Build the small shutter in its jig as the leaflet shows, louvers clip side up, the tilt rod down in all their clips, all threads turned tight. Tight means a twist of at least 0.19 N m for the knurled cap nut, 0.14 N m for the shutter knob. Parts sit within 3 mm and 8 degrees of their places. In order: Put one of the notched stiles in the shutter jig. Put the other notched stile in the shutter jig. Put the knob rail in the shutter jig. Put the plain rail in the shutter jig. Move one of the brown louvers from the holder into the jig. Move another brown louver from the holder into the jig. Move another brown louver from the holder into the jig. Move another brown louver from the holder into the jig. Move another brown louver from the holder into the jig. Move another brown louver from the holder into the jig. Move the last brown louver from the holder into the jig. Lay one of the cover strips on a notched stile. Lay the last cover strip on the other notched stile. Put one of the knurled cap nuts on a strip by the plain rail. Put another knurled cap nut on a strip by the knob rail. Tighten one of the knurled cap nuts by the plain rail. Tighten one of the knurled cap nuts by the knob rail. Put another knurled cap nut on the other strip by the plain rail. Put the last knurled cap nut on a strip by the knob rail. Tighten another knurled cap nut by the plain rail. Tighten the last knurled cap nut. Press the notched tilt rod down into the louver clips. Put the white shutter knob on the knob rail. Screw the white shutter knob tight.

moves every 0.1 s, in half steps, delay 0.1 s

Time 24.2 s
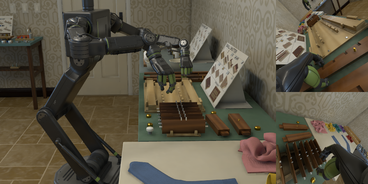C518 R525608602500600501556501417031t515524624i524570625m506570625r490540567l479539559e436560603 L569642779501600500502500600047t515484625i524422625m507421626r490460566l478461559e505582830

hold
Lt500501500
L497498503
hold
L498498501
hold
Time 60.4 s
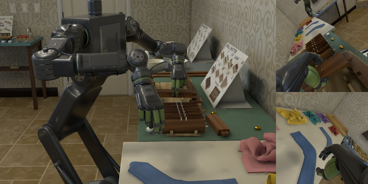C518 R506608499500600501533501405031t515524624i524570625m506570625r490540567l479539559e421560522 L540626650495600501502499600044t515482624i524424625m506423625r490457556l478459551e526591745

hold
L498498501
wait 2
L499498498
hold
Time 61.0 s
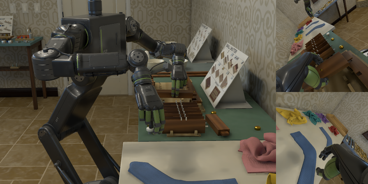C518 R506608499500600501533501405031t515524624i524570625m506570625r490540567l479539559e420560522 L540626650495600501502499600044t515482624i524424625m506423625r490457556l478459551e526591745

hold
Lt504468491i498517496m500516496
hold
hold
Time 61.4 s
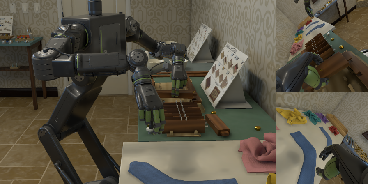C518 R506608499500600501533501405031t515524624i524570625m506570625r490540567l479539559e420560522 L540626650495600501502499600044t515483624i524424625m506424625r490457556l478459551e526591745

hold
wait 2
L500502500
L499506498500502500500
L499508498
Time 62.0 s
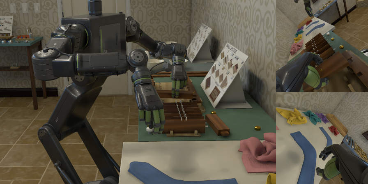C518 R506608499500600501533501405031t515524624i524570625m506570625r490540567l479539559e420560522 L540627650495600501503499600044t516483624i524424625m507424625r490457556l478459551e526592744

L497510500
L498510501
L498506501
L504502502
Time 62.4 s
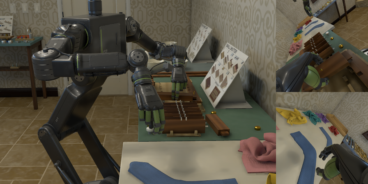C518 R506608499500600501533501405031t515524624i524570625m506570625r490540567l479539559e420560522 L540629649495600501503499600044t516483624i524424625m507424625r490457556l478459551e525592744

L508500501
L506500501500500497500
L501500502501500494500t501468491m499515496
L498502501
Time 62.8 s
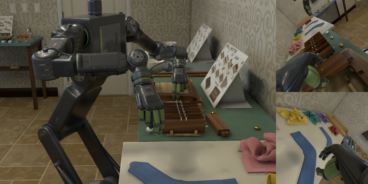C518 R506608499500600501533501405031t515524624i524570625m506570625r490540567l479539559e420560522 L541630649497600501503499600044t516483625i524424625m507424625r490457556l478459551e525593744

L497504503499500496500
L497504503
L497502503
hold
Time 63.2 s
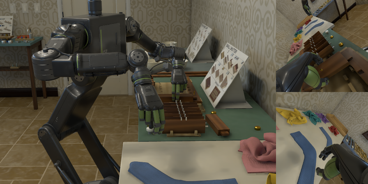C518 R506608499500600501533501405031t515524624i524570625m506570625r490540567l479539559e421560522 L541631649499600501503499600044t516483624i524424625m506424625r490457556l478459551e525593744

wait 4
L497496503
hold
hold
hold
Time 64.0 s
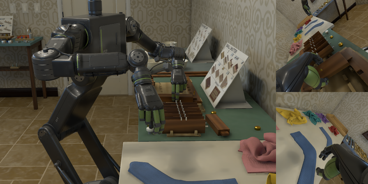C518 R506608499500600501533501405031t515524624i524570625m506570625r490540567l479539559e421560522 L541631650499600501503499600044t515483624i524424625m506423626r490457556l478459551e524593745

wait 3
L499500498501498502500
L499502498501496502500
hold
L500500503
L500500503
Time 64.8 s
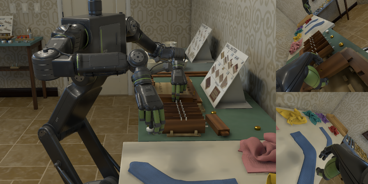C518 R506608499500600501533501405031t515524624i524570625m506570625r490540567l479539559e420560522 L541632649498600502501498600044t515483624i524424625m506423626r490457556l478459551e524593744

L498500501
L497502500
L497502500500500497500
L498500501
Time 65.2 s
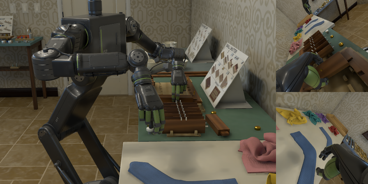C518 R506608499500600501533501405031t515524624i524570625m506570625r490540567l479539559e420560522 L541632649498600502501498600044t515483624i524424625m506423626r490457556l478459551e524594744

L498498504
L498502504499500498500
L498504501
L498506501500500497500
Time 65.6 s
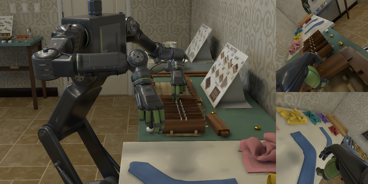C518 R506608499500600501533501405031t515524624i524570625m506570625r490540567l479539559e420560522 L541633649500600502501498600044t514483624i524424625m506423626r490457556l478459551e524594745

L498506501
hold
hold
L498500501
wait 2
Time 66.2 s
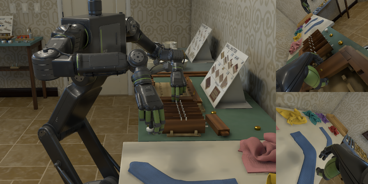C518 R506608499500600501533501405031t515524624i524570625m506570625r490540567l479539559e421560522 L541634649501600502501498600046t514484625i523423625m506423626r490457556l478459551e523594745

Lt501483497i499508499m500508498
Lt501500500i500501500m500501500
Lt500502500i500498500m500498500
Lt500504500i500496500m500496500
L500500503t500507500i500492500m500492500r500501502l500501502
Lm500494500r500502505l500501504
Lt501503500i500498500m500498500r500501503l500501503
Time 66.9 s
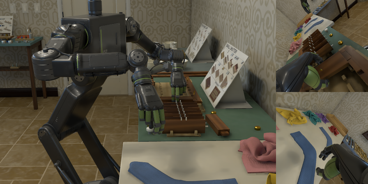C518 R506608499500600501533501405031t515524624i524570625m506570625r490540567l479539559e421560522 L541635649501600502501498600060t514491625i524416625m506416626r490458558l478460553e523594745

Lt501499500r500502506l501501505
L498490501r500501505
L498478501t500499500r500501505l501501504
L503460495500496500500r500500502
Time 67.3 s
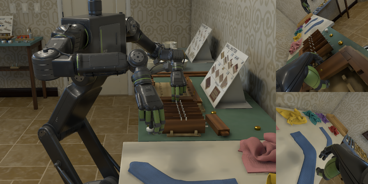C518 R506608499500600501533501405031t515524624i524570625m506570625r490540567l479539559e421560522 L541633649501600502501498600059t515490625i523417625m506416626r490460565l479461558e524594745

L510440487498488501500r500500501
L520444471498474501500r500500501
L534466450500456500500e521542434
L543486435500446500500e517556412
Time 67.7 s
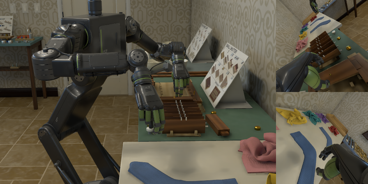C518 R506608499500600500532500405031t515524624i524570625m506570625r490540567l479539559e421560522 L545623643500600501481499598059t515490625i523417625m506417626r490460566l479461560e529597736

L546496432500442500500
L546498432500442497500
L546498432500440497500
L545498435499440498500
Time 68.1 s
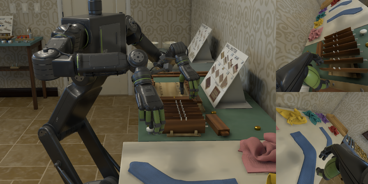C518 R506608499500600501533501405031t515524624i524570625m506570625r490540567l479539559e420560522 L556622628499600501441499581059t515490625i524417625m506417626r490460566l479461560e532607715

L545498435499442498500
L546498432500442497500
L544500434502442499500
L545500435500442500500
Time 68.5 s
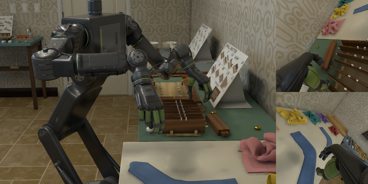C518 R506608498500600501533501405031t515524624i524570625m506570625r490540567l479539559e420560522 L566622613499600500412499547059t515490625i524417625m506417626r490460566l479461560e533609691

L545500435500442497500
L544502434500442497500e512462403
L547506434500442497500e512452403
L540524447500452497500e495466417
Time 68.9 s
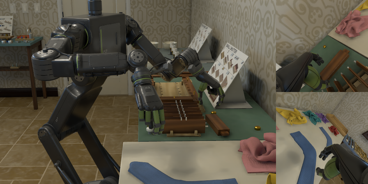C518 R506608498500600501533501405031t515524624i524570625m506570625r490540567l479539559e420560522 L575622600499600500401499510059t515490625i524417625m506417626r490460566l479461560e534605675

L522548467499470498500
L512554486499486498500
L504542499
L500522503
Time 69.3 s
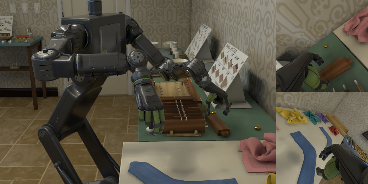C518 R506608498500600501533501405031t515524624i524570625m506570625r490540567l479539559e420560522 L581633593500600500400500490059t515490625i524417625m506417626r490460566l479461560e532601662

L498510504500500500500
hold
hold
hold
